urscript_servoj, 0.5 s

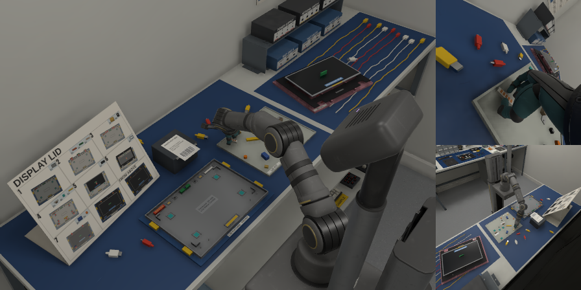R joints 24 54 9 67 -53 48 86, 587 -265 8, 0 0 -100, 28 -96 0, 7, tips 15 26 90, 15 54 92, 5 37 62. Torso joints 536. Base. Camera -203 731 1169, 48 -55 -68, -76 -65 0
servoj([0.4235, 0.9370, 0.1565, 1.1766, -0.9182, 0.8371, 1.5026])
rq_move(232)
set_thumb([0.015, 0.026, 0.090])
set_index([0.015, 0.054, 0.092])
set_middle([0.005, 0.037, 0.062])
set_torso([0.536])
set_base([0.000, 0.000, 0.0000])

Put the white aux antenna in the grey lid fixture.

servoj([0.4208, 0.9457, 0.1518, 1.1762, -0.9219, 0.8297, 1.5108])
rq_move(255)
set_thumb([0.015, 0.031, 0.090])
set_index([0.015, 0.049, 0.092])
set_base([0.000, 0.000, -0.0001])
